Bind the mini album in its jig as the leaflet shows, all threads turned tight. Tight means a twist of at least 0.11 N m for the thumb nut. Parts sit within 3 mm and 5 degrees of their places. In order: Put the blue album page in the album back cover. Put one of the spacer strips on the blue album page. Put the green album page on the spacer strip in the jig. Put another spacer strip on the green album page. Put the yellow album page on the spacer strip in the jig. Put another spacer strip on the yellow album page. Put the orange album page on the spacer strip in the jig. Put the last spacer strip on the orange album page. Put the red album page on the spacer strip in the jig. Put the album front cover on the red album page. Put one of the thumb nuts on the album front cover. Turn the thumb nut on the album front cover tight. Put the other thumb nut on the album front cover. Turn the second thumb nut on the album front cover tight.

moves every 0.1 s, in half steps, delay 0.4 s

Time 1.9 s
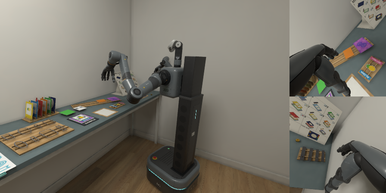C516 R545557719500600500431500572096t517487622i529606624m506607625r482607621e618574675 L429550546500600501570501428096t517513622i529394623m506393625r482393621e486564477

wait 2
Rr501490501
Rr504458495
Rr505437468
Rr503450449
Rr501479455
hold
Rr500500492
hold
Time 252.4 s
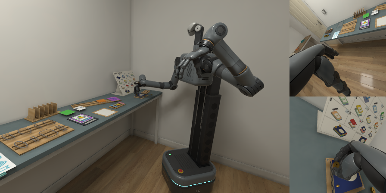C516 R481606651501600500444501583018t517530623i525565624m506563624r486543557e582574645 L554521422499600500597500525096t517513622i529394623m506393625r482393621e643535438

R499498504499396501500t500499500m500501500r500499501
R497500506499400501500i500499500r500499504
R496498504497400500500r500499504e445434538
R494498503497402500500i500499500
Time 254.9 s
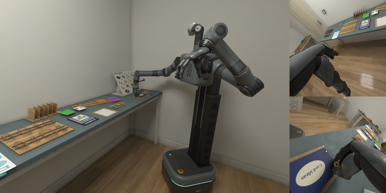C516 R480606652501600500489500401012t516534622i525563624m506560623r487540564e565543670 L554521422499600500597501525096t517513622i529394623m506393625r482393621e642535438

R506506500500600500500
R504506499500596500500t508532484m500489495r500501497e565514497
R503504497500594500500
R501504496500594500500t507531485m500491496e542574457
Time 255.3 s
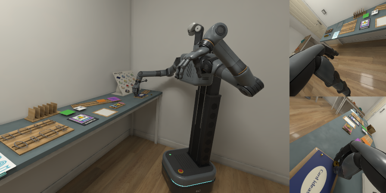C516 R480607652501600501439501420008t515536622i525564624m506556622r487540561e581542675 L555521422499600500597501525096t517513622i529394623m506393625r482393621e642535438

R501504496501598501500i498479492m500492496r500501499
R500504497503604500500t506528487i498480493m500494497
R500504497501608499500t507527488i498482493m500491496r500501499
R500504500503612497500t512528487i498481493m500486494
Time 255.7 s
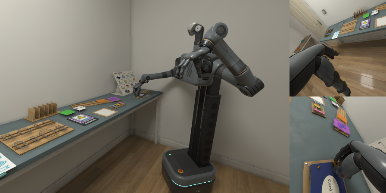C516 R481606652501600500402501479008t516535622i525564624m506555622r487541558e592550671 L555521422499600500597501525096t517513622i529394623m506393625r482393621e642535438

R501506504503614497500t513529487m500482493
R500504500503610497500e423548421
R499504499503594497500m500487494
R499504499503574497500
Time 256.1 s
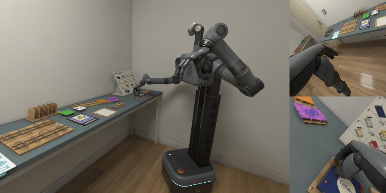C516 R481606651500600499414501551011t513535622i525562624m506562624r486542557e589568655 L555521421499600500597501525096t517513622i529394623m506393625r482393621e643535438

R500504497500544497500
R500504500t503529487m500489495
hold
hold
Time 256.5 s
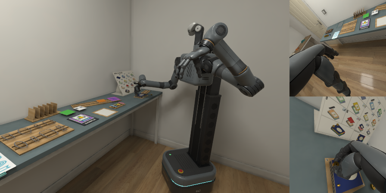C516 R481606651500600500471500596010t519534623i525563624m506558623r486543556e575576640 L554521422499600500597501525096t517513622i529394623m506393625r482393621e643535438

Rt502524490i499486495m500491496
Rt501509497i500495498m500497498
Rt500499500i500501500m500501500
Rt500499500i500501500
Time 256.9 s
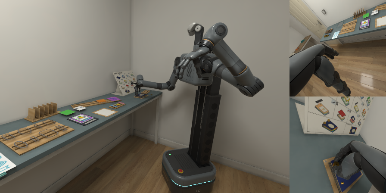C516 R481606651500600500483500599010t519534623i525563624m506559624r486543556e573576638 L555521422499600500597501525096t517513622i529394623m506393625r482393621e642535438

Rt500499500i500501500m500501500
Rt500498500i500502500m500502500
Rt500495500i500505500m500506500r500500501
Rt499494500i501506500m500507500r500499505
Rt499496501i501507501m500507501r500497506
Rm500503501r500498507
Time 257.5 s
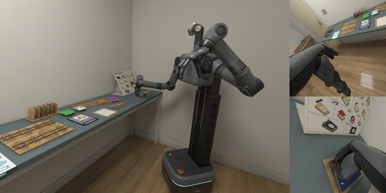C516 R481606651500600500483500599015t519531623i525564624m506561624r486543556e573576638 L554521422499600500597501525096t517513622i529394623m506393625r482393621e642535438

Rt499500500i500505501r500499505
R500502503i500504501m500500501r500500504
R500502503500498500500i500504501
R501500501500478500500
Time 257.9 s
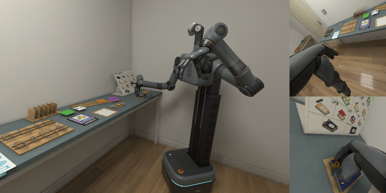C516 R481606651500600500483500599027t518526624i526569624m506568624r487540563e573576638 L555521422499600500597501525096t517513622i529394623m506393625r482393621e643535438

R501500501500454500500
R501498501500430500500i500497500e555476558
R501498501499412501500i499494499
R501498501497404500500
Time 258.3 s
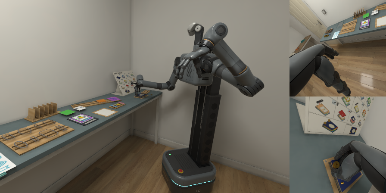C516 R481606651500600500476500597028t517526623i526573625m506567625r487540567e575576640 L554521422499600500597500525096t517513622i529394623m506393625r482393621e643535438

R501498501499402501500
R500500503497400503500e546434573
R500500503497402503500
R500498503499402501500
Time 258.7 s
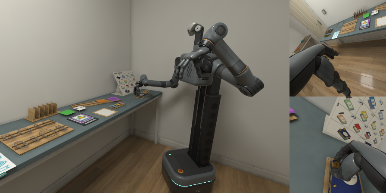C516 R481606651501600500426501567026t517526623i525568624m506568625r487540567e587569653 L554521422499600500597501525096t517513622i529394623m506393625r482393621e642535438

R499500504499404501500
R497498506497418503500
R497498503496436501500m500501500
R497498500499462501500
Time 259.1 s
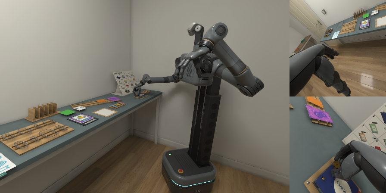C516 R481606651501600500400501508025t517526623i525568624m506567625r487540567e593558664 L554521422499600500597501525096t517513622i529394623m506393625r482393621e642535438

R497498500499486501500
R501498501
hold
Rt500501500i500499500m500497500
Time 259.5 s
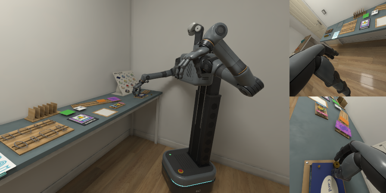C516 R481606652500600500411500454025t517526623i525568624m506568625r487540567e588542675 L554521422499600500597501525096t517513622i529394623m506393625r482393621e643535438

R500502500t500507500i499493500m500495500
R500504500501500499500t500509500i499491500m500495500
R500506500t500503500i500499500m500495500
Rt500498500i500503500m500495500
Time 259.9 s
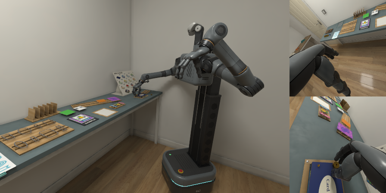C516 R481606652500600499412500452025t517526623i525567624m506567625r487540567e588541676 L554521422499600500597501525096t517513622i529394623m506393625r482393621e643535438

R501506501t501512496i499492497m500494497r500500499
R500506500500502500500t503528489i499484495m500488494r500500497
R501506501500522500500t505539481i498479492m500483491
R503504500499546499500t506537482r500500497
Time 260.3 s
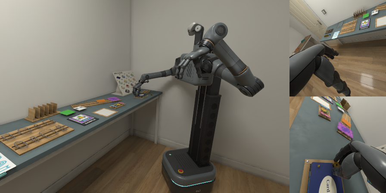C516 R481606652500600500412500452017t517530624i525565625m506562625r487540567e587541676 L555521422499600500597501525096t517513622i529394623m506393625r482393621e643535438

R501504499499572499500i498479492r500500497e534564466
R500504497501590499500r500500497
R500504497501598499500t508534483i498480492r500500497
R500504497501598499500
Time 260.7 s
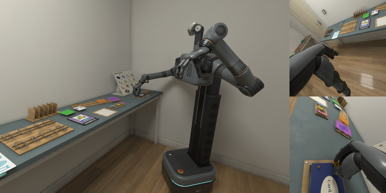C516 R481606652500600500408500461011t515534622i525563624m506560624r487540564e588542675 L554521422499600500597501525096t517513622i529394623m506393625r482393621e643535438

R501504499501600499500t508533484m500485492r500501497
R500504500501602499500t509530487i499483494m500485493
R500504497501600499500t508530486
R500504497503600497500r500501499
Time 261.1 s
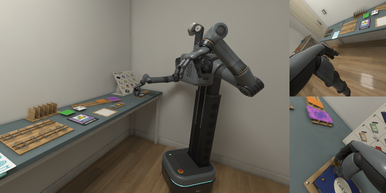C516 R481606651501600499403501525012t514534622i525562624m506561624r487540560e593557666 L555521422499600500597501525096t517513622i529394623m506393625r482393621e642535438

R499504499503586497500i499482493
R499504499500568497500e440516452
R500504497500540497500
Rt506530486m500487493r500501499
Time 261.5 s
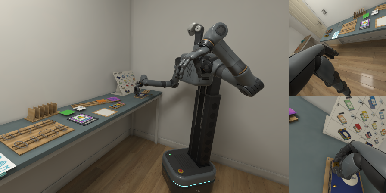C516 R481606651500600499453500588012t516533623i525563625m506560624r487541557e581574646 L555521422499600500597501525096t517513622i529394623m506393625r482393621e642535438

hold
hold
hold
Rt505524490i499486495m500490495
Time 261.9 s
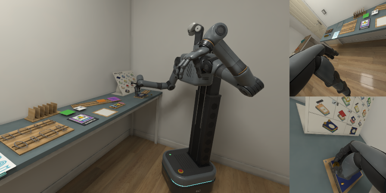C516 R481606651500600500483500599012t516533623i525563624m506560624r487542557e573576640 L554521422499600500597501525096t517513622i529394623m506393625r482393621e642535438

Rt502508498i500495499m500497499
R500502500t500499500i500501500m500501500
Rt500499500i500501500m500501500
Rt500499500i500502500m500501500
Rt500498500i500502500m500502500
Rt500495500i500505500m500505500r500499502
Ri501505500m500505500r500499505
Ri501505500r500497506
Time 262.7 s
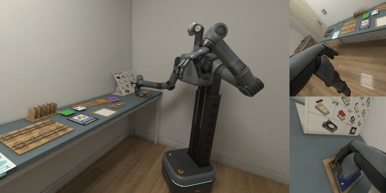C516 R481606651500600500483500599016t516531623i525564625m506562624r486543556e573576640 L554521422499600500597501525096t517513622i529394623m506393625r482393621e642535438

Ri500505500r500498506
Rr500499505
Ri500503501r500500504
R500502500500498500500
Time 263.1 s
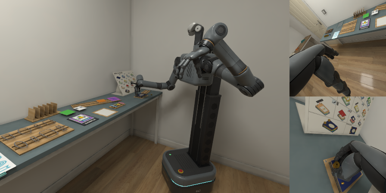C516 R481607651501600500483500599024t516527623i525567624m506567624r487542560e573576640 L554521422499600500597501525096t517513622i529394623m506393625r482393621e642535438

R500500500500480500500i500501501
R501498501500458500500
R501498501499436501500
R503498503499422501500i500497500
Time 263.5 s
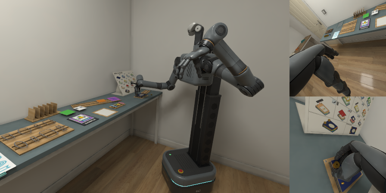C516 R481606651501600500482500598027t516526623i526571624m506567624r487540566e573576640 L554521422499600500597501525096t517513622i529394623m506393625r482393621e642535438

R503498503499416501500i500496500e563460565
R501496501499416501500
R499498501499416501500t501500500
R499500501499418501500
